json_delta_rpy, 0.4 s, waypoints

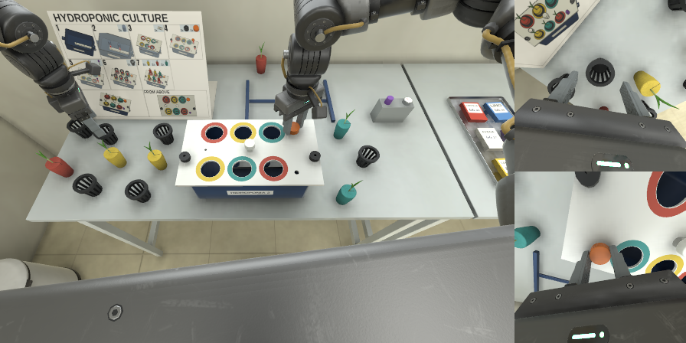R 512 -156 961, 0 0 -100, -45 89 0, 34. L 615 403 936, 0 1 -100, -88 -47 0, 75. Base. Camera 116 -8 1443, 49 -6 -87, -12 -99 0

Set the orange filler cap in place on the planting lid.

{"right": {"position": {"x": 0.2, "y": 0.1, "z": -0.1}, "rotation": {"roll": -0.1, "pitch": 0.0, "yaw": -17.9}, "grip": 0.00}, "left": {"position": {"x": 0.0, "y": 0.4, "z": -0.3}}}
